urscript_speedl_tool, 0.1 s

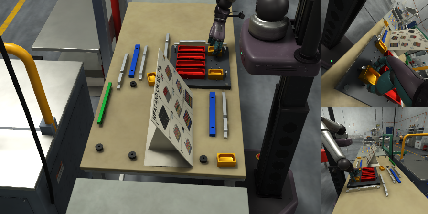R 244 1156 1603, -21 98 2, -10 0 -99, 48, tips 15 15 124, 24 78 125, 7 78 125, -10 43 56, -22 41 51. Base. Camera 2058, -2 70 72, 100 3 0

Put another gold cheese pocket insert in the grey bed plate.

speedl(in_tool([-0.049, 0.023, -0.096, 0.05, 0.03, 0.12]), a=5)
rq_move(127)
set_thumb([0.000, 0.000, 0.000])
set_index([0.004, 0.017, 0.000])
set_middle([0.004, 0.018, 0.000])
set_ring([0.000, -0.001, 0.017])
set_little([0.000, -0.005, 0.020])
set_base([0.000, 0.000, 0.00])
